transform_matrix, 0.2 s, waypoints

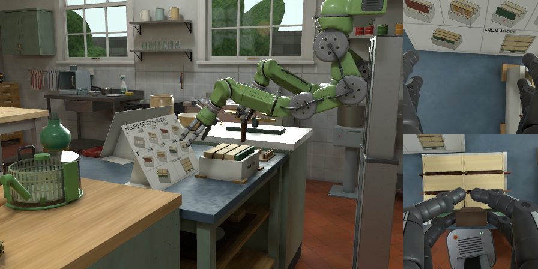R 455 -87 262, 46 -7 -88, -15 -99 0, 5, tips 18 -13 143, 18 8 141, -18 25 146, -18 -25 146. L 609 152 204, 57 -6 -82, -11 -99 0, 126, tips 18 71 147, 18 -71 146, -18 -74 146, -18 74 147. Base. Camera 81 1676 520, 30 -94 -18, -95 -31 0
right matrix: 0.874 -0.150 0.462 0.455 -0.132 -0.989 -0.070 -0.087 0.467 0.000 -0.884 0.262; gripper: 0.005; thumb: 0.018 -0.013 0.143; index: 0.018 0.008 0.141; middle: -0.018 0.025 0.146; ring: -0.018 -0.025 0.146
left matrix: 0.817 -0.111 0.566 0.609 -0.091 -0.994 -0.063 0.152 0.570 -0.001 -0.822 0.204; gripper: 0.126; thumb: 0.018 0.071 0.147; index: 0.018 -0.071 0.146; middle: -0.018 -0.074 0.146; ring: -0.018 0.074 0.147
base: 0.000 0.000 0.000

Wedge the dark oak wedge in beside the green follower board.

right matrix: 0.879 -0.148 0.453 0.430 -0.133 -0.989 -0.065 -0.064 0.458 -0.003 -0.889 0.237; middle: -0.018 0.007 0.140; ring: -0.018 -0.006 0.140
left matrix: 0.817 -0.111 0.566 0.609 -0.092 -0.994 -0.062 0.152 0.570 -0.002 -0.822 0.205; ring: -0.018 0.075 0.146
